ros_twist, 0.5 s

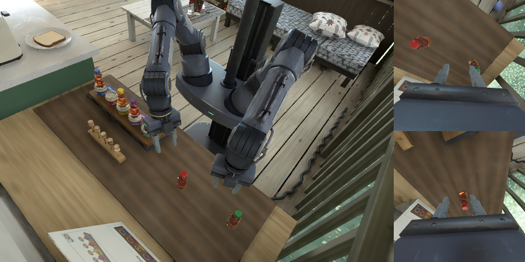R 543 124 931, 7 29 -95, -97 25 1, 50. L 528 365 947, -1 0 -100, -43 90 0, 50. Base. Camera 888 457 1577, -55 -35 -75, -66 74 13

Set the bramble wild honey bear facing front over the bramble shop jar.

right_twist: {linear: {x: 0.012, y: 0.180, z: -0.044}, angular: {x: -0.01, y: -0.01, z: 0.00}}
right_gripper: {position: 0.050}
left_twist: {linear: {x: 0.009, y: 0.139, z: -0.076}, angular: {x: 0.00, y: -0.01, z: 0.61}}
left_gripper: {position: 0.050}
cmd_vel: {linear: {x: 0.000, y: 0.000}, angular: {z: 0.000}}
